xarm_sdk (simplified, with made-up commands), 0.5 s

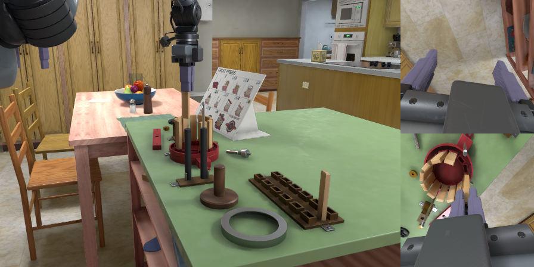R 386 -455 238, -1 0 -100, -96 28 1, 8. L 387 63 298, 0 0 -100, 0 -100 0, 94. Base. Camera -613 -698 380, 94 19 -27, 20 -98 0
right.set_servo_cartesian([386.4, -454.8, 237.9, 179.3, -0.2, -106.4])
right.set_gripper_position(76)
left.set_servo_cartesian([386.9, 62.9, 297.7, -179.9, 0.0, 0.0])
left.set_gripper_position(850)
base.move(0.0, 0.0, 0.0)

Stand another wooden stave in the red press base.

right.set_servo_cartesian([392.6, -450.2, 151.0, 179.7, 0.0, -105.5])
right.set_gripper_position(3)
left.set_servo_cartesian([386.8, 62.5, 298.0, -180.0, 0.0, 0.0])
base.move(0.1, 0.0, 0.0)
